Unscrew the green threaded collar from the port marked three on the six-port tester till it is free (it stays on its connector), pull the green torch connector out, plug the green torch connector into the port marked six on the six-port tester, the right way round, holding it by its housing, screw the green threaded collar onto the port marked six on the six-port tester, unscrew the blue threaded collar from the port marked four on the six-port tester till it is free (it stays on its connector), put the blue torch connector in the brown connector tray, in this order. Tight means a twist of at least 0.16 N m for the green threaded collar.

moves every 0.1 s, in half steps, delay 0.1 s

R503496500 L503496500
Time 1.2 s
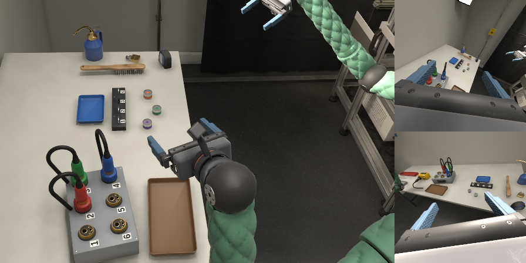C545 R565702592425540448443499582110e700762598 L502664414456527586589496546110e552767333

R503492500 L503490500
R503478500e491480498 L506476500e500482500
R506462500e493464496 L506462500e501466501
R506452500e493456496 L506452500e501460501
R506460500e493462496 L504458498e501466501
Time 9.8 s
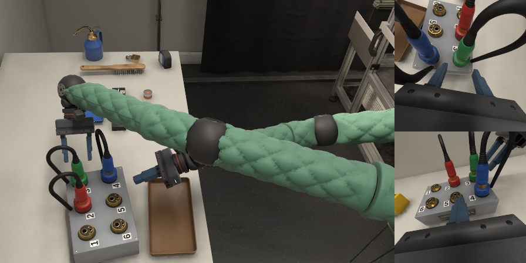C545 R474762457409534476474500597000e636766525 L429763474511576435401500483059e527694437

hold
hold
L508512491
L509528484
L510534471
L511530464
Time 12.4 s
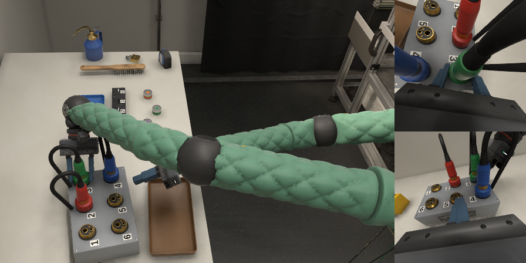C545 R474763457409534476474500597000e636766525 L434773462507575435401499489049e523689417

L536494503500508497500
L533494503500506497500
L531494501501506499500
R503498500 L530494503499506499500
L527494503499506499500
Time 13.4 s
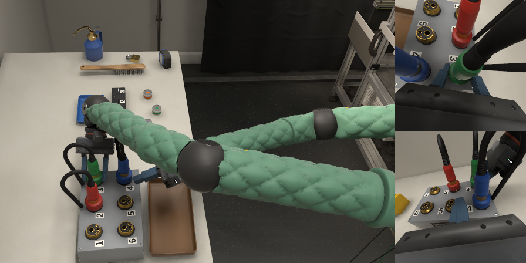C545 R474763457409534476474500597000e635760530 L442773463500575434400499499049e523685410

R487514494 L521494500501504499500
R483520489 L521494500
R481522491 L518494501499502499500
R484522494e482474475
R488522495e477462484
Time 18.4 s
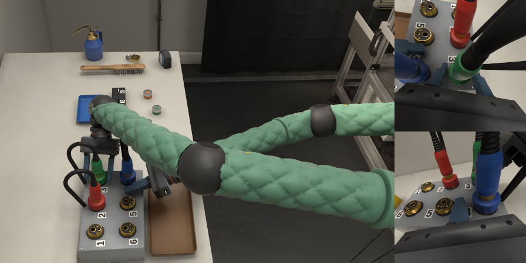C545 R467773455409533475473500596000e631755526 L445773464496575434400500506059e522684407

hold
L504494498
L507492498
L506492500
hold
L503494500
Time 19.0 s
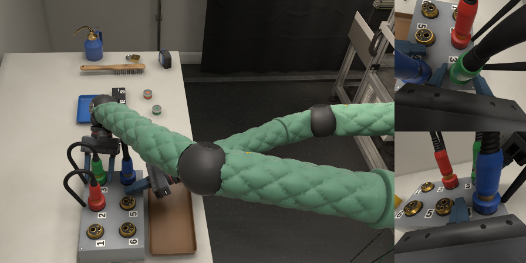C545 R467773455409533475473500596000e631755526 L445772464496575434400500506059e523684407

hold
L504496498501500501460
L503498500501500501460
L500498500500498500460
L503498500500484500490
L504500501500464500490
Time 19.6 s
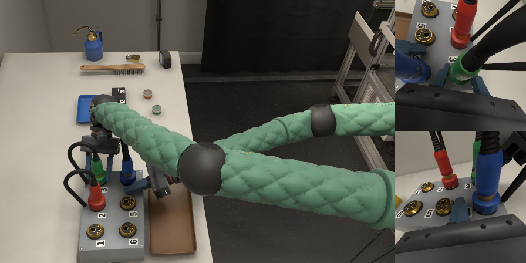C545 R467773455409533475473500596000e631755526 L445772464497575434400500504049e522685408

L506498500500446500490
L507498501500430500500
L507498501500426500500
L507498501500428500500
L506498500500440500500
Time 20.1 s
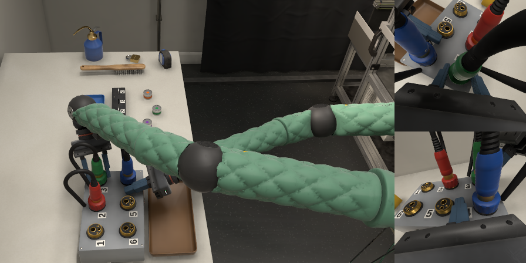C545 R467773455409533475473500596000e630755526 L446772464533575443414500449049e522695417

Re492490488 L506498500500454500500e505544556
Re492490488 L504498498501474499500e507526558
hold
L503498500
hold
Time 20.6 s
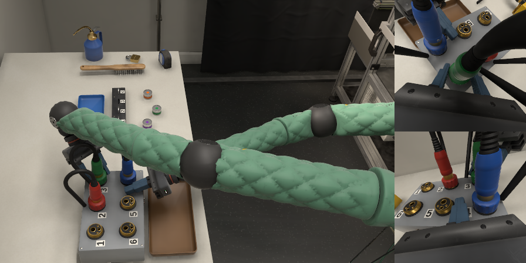C545 R467773455409533475473500596000e630755526 L447772465548575455431500427049e523696420

L504498498500500500500
hold
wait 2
L504498498500500500510
hold
L503498497501504501500
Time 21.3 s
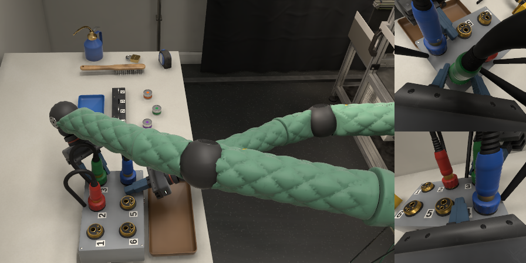C545 R467773455409533475473500596000e630755526 L447772465548575455431500427052e523696420

L501498499501520501500
L501496496500538500500
L503494497500558500500
L501494496500570500500
L500494497500574500500
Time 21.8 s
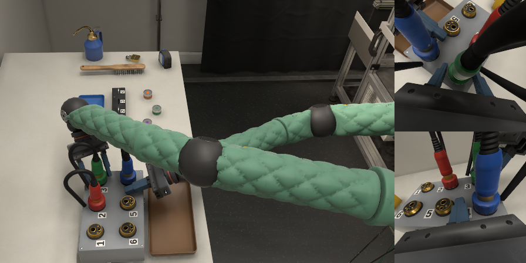C545 R467773455409533475473500596000e631755526 L446773464526576440408500461059e523689416

L499496499499570501500e501492482
L499496499500558500500
L499496499500542500500
L501496499500522500500
hold
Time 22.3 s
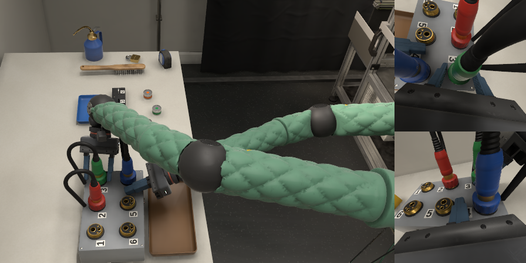C545 R467773455409533475473500596000e631755526 L445772464496575434400500506059e523683408

L504496501
L504496501501500501500
hold
hold
hold
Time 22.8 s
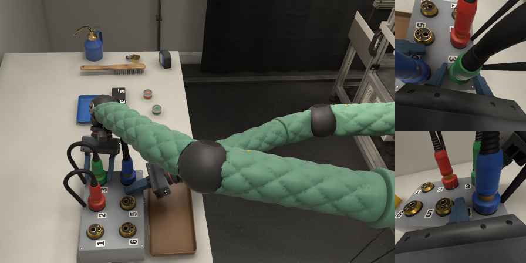C545 R467773455409533475473500596000e631755526 L445773464495576435400500507059e523683407

L501496499500500500460
L501498499499498499460
L503498500497480500460
L504496501499460501460
L504496501501440501490
L506496503501428501490
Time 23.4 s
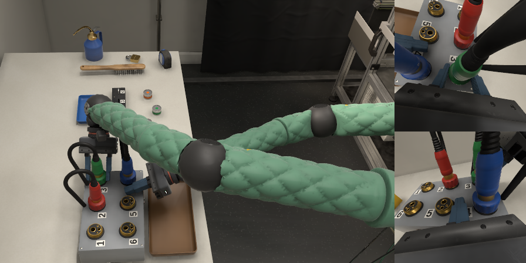C545 R467773455409533475473500596000e630755526 L445773464509575435401501486049e523688413

L506496503500424503490
L506496503499428501500
L504496501499442501500
L503496500499460501500
Re492490488 L503496500499478501500e507534555
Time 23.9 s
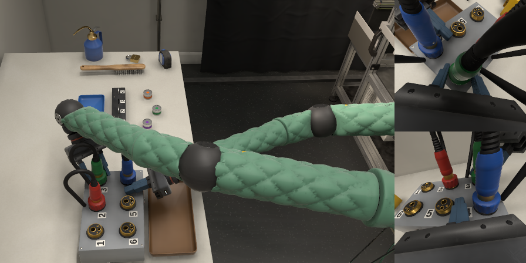C545 R467773455409533475473500596000e631755526 L447773464546575452427501432048e523698419

hold
hold
L500496500
hold
hold
L504498498500500500500
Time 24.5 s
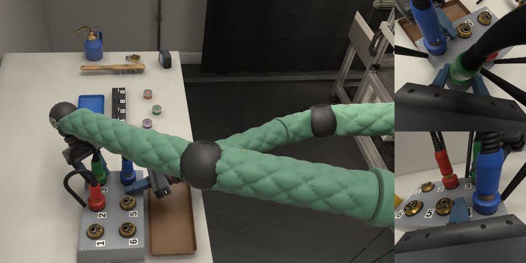C545 R467773455409533475473500596000e630755526 L447773465549575455431501427048e523697420

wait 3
L503496500500500500511
L503496500500502503500
L501496499500518503500
L501494496501538501500
L501494496500560500500
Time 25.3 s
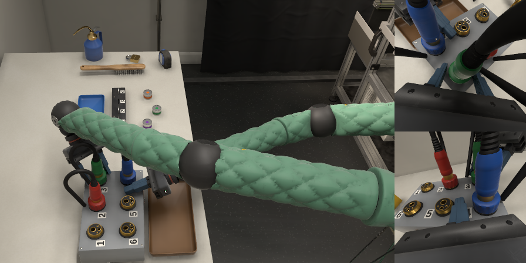C545 R467773455409533475473500596000e631755526 L446773465541575449422500438059e523694419

L498494496500572500500
L500494497500576500500
L499494499500572500500
L499496499499560501500e499504477
L500496500500542500500
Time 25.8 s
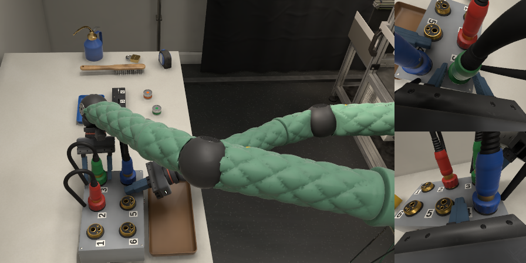C545 R467773455409533475473500596000e631755526 L445772464502575434400500497059e523685410

L501498499500522500500
hold
hold
hold
L504496498501500501460
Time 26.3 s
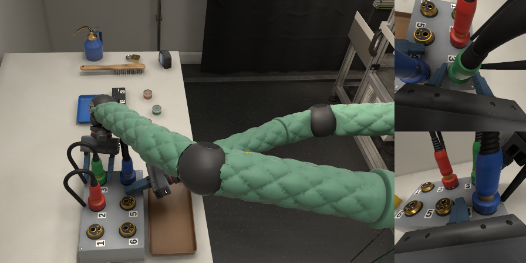C545 R467773455409533475473500596000e631755526 L445773464496575434400500506059e522685407

L504496498501496501460
L506496497500480500460
L506496500500460500490
L507494501500440500490
L507494501500428500490
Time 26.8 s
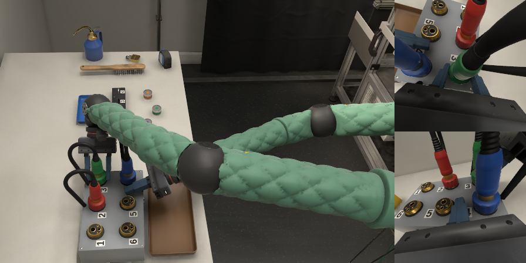C545 R467773455409533475473500596000e631755526 L445773464513575436402500480049e522689412

L508494500500424500500
L507494501500430500500
L508494500500442500500
Re489490485 L507496498500458500500e507538561
L504494498501476499500
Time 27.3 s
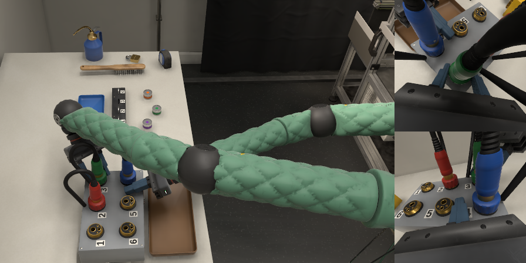C545 R467773455409533475473500596000e631755526 L446773465546575453429500429049e523697419

Le505524554
Re489490485 L504496498
hold
hold
hold
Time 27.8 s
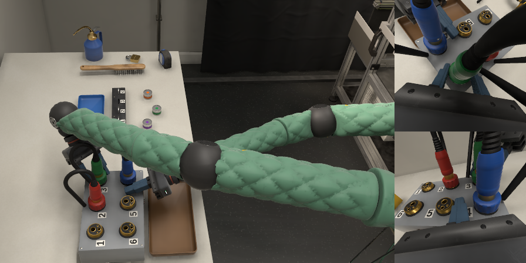C545 R467773455409533475473500596000e631755526 L447773465548575455431500427049e523696420

hold
hold
L504496498500500500500
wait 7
L504496498500500500510
L504496498500502500500
L503496497501518501500
L503494497501540501500
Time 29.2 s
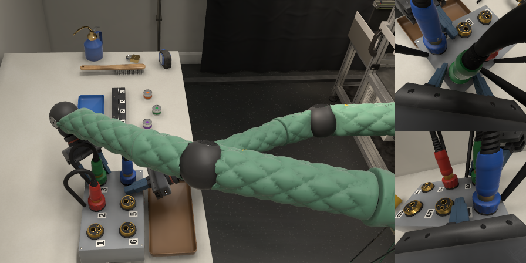C545 R467773455409533475473500596000e631755526 L446773465545576453428500431059e523696419

L501492496500558500500
L500494497500572500500
L500496497500574500500
L499496499500572500500
L499496499500558500500e499504480
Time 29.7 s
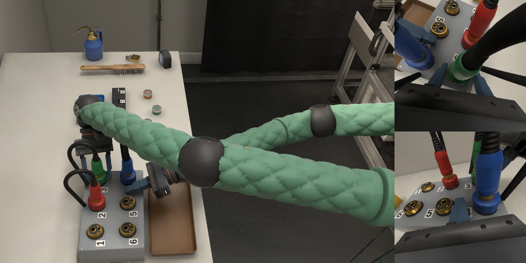C545 R467773455409533475473500596000e631755526 L445773464509576435401500486059e523685412

L500494500500544500500
L501496499500522500500
hold
hold
hold
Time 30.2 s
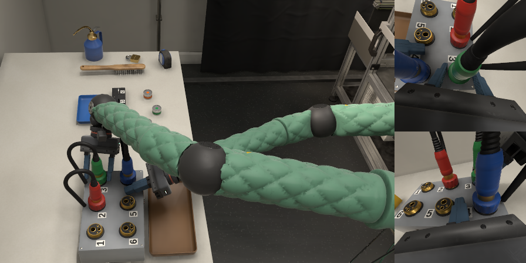C545 R467773455409533475473500596000e631755526 L445773464496576435400500506059e523684407

L504496498
hold
L503496497
L503498497
hold
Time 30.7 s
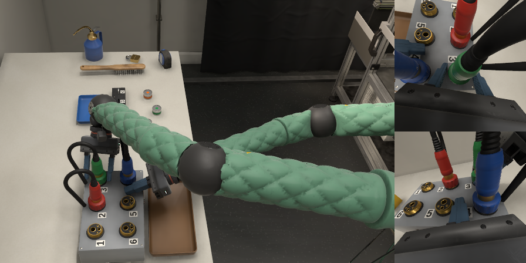C545 R467773455409533475473500596000e630755526 L445773464496576435400500506059e523684407

hold
hold
L504494501499500501460
L504494501499496501460
L504494501500480500460
L506494500500460500490
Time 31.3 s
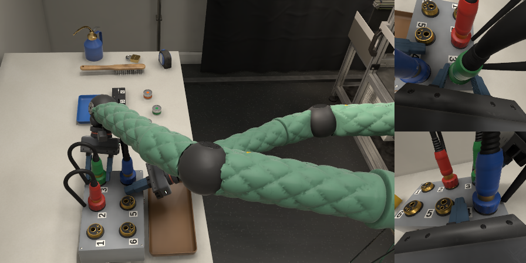C545 R467773455409533475473500596000e630755526 L445773464500575434400500500049e523685408

L507494501501442501490
L507494501501430501490
L507494501500424500500
L507494501500428500500
L507494501500444500500
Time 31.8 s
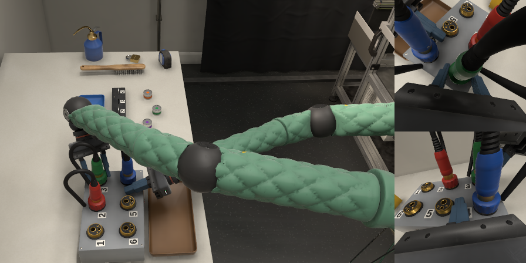C545 R467773455409533475473500596000e631755526 L446773464538575447419500442049e522695417

Re492490485 L506494500500458500500e506536562
L504494498500478500500
hold
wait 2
L504494498500500500510
L504494498500502500500
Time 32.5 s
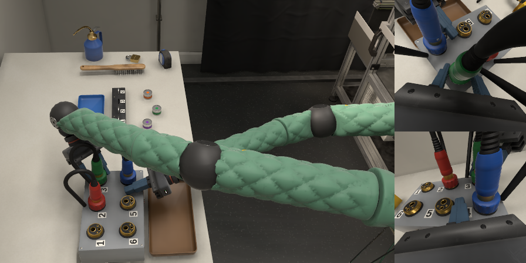C545 R467773455409533475473500596000e631755526 L447773465548575455431500428049e523696419

L501494499500518500500
L501496499500540500500
L503496497500560500500
L500494494500572500500
L498494496500576500500
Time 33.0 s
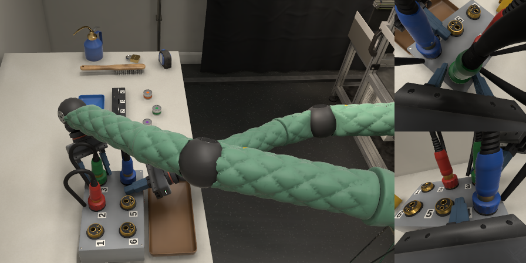C545 R467773455409533475473500596000e631755526 L446773464530575442411500454059e523689416

L499496499500572500500
L499496499500558500500e499496486
L500496500500542500500e499514483
L503496500500522500500
L503496500
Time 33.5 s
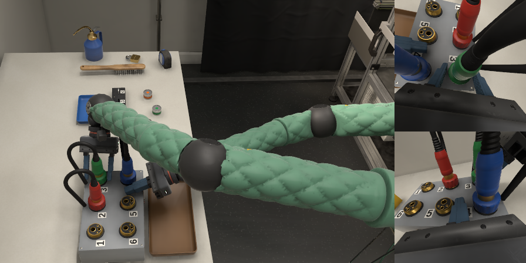C545 R467773455409533475473500596000e631755526 L445773464496575434400500506059e523684407

hold
hold
L503496500501500501460
L504496498501498501460
L504496498500480500460
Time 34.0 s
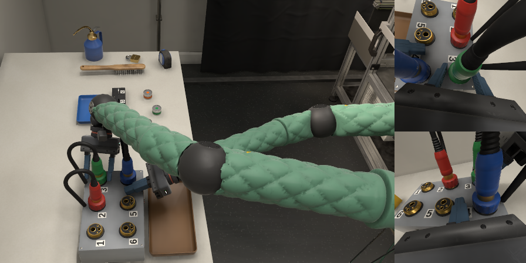C545 R467773455409533475473500596000e631755526 L445773464496576435400500506059e523684407

L506496500500460500500
L507496501500442500490
L507496501500428500490
L507496501500424500490
L507496501500428500500
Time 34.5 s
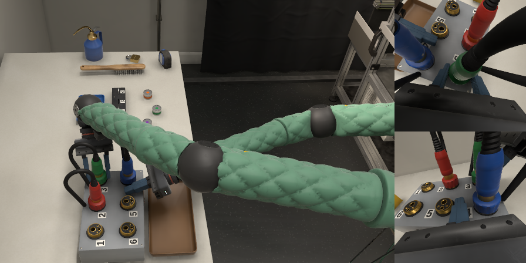C545 R467773455409533475473500596000e631755526 L446772464526576440408500460048e522693415

L506496500500442500500
Re491488486 L506496500500458500500e507538561
L504496498500476500500e507520563
hold
L501496499
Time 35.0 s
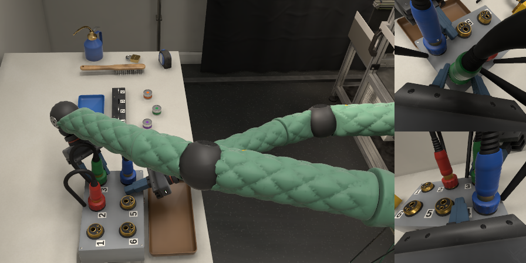C545 R467773455409533475473500596000e631755526 L447772465548575455431500427048e523695420

hold
hold
L504496498
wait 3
L504496498500500500511
L503496500500504500500
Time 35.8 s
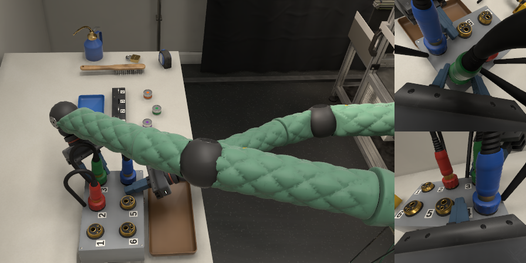C545 R467773455409533475473500596000e631755526 L447772465548575455431500427048e523695420

L501496499500520500500
L501496499500538500500
L503496497501558501500
L501494496500572503500
L500494494499574501500e500484492
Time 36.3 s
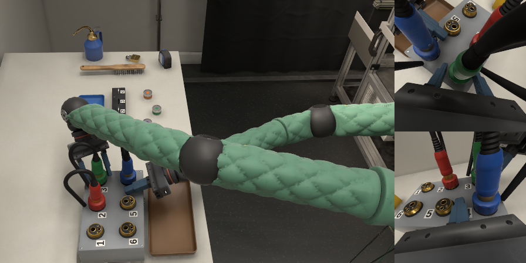C545 R467773455409533475473500596000e631755526 L446773464525576440408500461059e523687417

L499496499499570499500e501496484
L499496499500558500500e498506479
L500496500500544500500e496520480
L500496500500524500500
L503496500
